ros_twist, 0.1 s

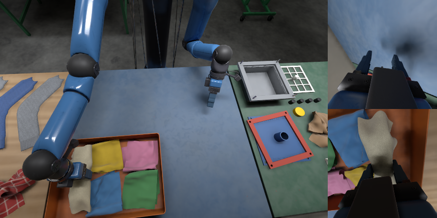R 759 -277 61, 15 2 -99, 9 -100 0, 56. L 420 279 60, 57 0 -82, -77 35 -54, 60. Base. Camera 738 10 704, -39 5 -92, 0 100 6

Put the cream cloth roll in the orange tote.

right_twist: {linear: {x: -0.005, y: -0.003, z: -0.014}, angular: {x: 0.00, y: 0.00, z: 0.00}}
right_gripper: {position: 0.055}
left_twist: {linear: {x: 0.000, y: 0.000, z: 0.000}, angular: {x: 0.00, y: 0.00, z: 0.00}}
left_gripper: {position: 0.060}
cmd_vel: {linear: {x: 0.000, y: 0.000}, angular: {z: 0.00}}
